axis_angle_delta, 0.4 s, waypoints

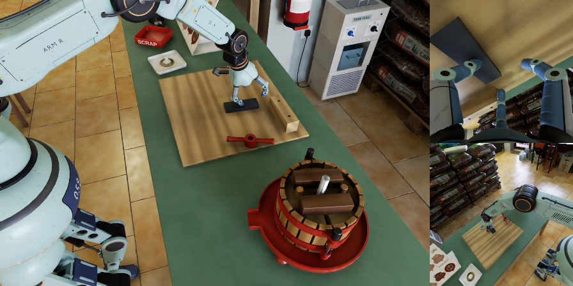R 655 269 793, 32 11 -94, 83 45 33, 78, tips 0 -48 147, 41 23 147, -41 23 147. Base. Camera 319 -538 1491, 16 65 -74, 96 -28 -3

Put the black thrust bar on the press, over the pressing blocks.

position: 0.0 0.0 0.8; rotation: -0.43 0.61 0.66 0.4; gripper: 7.9; thumb: 0.0 -0.1 -0.1; index: 0.1 0.0 0.0; middle: 0.0 0.0 0.0
base: 0.0 0.0 0.0
